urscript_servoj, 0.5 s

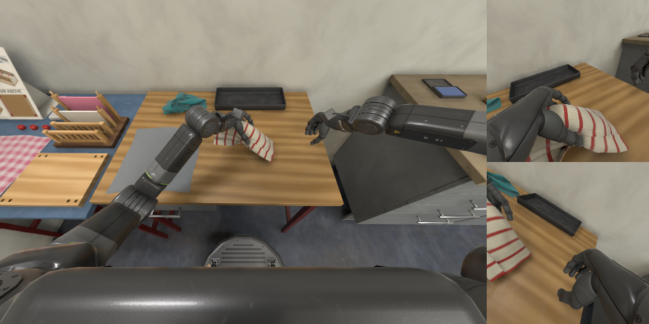R joints 107 63 -121 111 -117 37 -118, 496 -255 898, -2 21 -98, 100 9 0, 33, tips 15 23 124, 21 71 126, 4 71 126, -13 71 121, -28 72 109. L joints 39 17 -38 101 35 -65 44, 526 -21 892, 0 -52 -85, -98 19 -11, 46, tips 16 -5 127, 21 -86 126, 4 -45 125, -12 -63 122, -29 -106 101. Torso joints 281. Base. Head 0 54. Camera 89 -2 1357, 54 0 -84, 0 -100 0
servoj([1.8660, 1.1081, -2.1199, 1.9400, -2.0505, 0.6527, -2.0676]) # right
rq_move(168) # right
set_thumb([0.015, 0.023, 0.124]) # right
set_index([0.021, 0.071, 0.126]) # right
set_middle([0.004, 0.071, 0.126]) # right
set_ring([-0.013, 0.071, 0.121]) # right
set_little([-0.028, 0.072, 0.109]) # right
servoj([0.6865, 0.2889, -0.6711, 1.7585, 0.6088, -1.1381, 0.7656]) # left
rq_move(133) # left
set_thumb([0.016, -0.005, 0.127]) # left
set_index([0.021, -0.086, 0.126]) # left
set_middle([0.004, -0.045, 0.125]) # left
set_ring([-0.012, -0.063, 0.122]) # left
set_little([-0.029, -0.106, 0.101]) # left
set_torso([0.281])
set_base([0.000, 0.000, 0.0000])
set_head([-0.0002, 0.9487])

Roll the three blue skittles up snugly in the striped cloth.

set_thumb([0.015, 0.022, 0.124]) # right
set_little([-0.028, 0.073, 0.109]) # right
servoj([0.7277, 0.2820, -0.7559, 1.7399, 0.5006, -1.2512, 0.7599]) # left
rq_move(144) # left
set_thumb([0.015, -0.007, 0.127]) # left
set_middle([0.004, -0.042, 0.124]) # left
set_little([-0.028, -0.106, 0.101]) # left
set_base([0.000, 0.000, 0.0001])
